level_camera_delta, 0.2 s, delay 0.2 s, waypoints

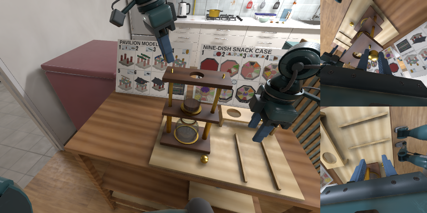R 275 319 273, 0 100 0, -23 0 -97, 43. L 21 147 398, 32 94 10, -29 0 96, 25. Base. Camera 492, 0 64 77, 100 0 0

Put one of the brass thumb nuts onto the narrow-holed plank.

R500500500500499500500 L510503493500500499475 B500500500
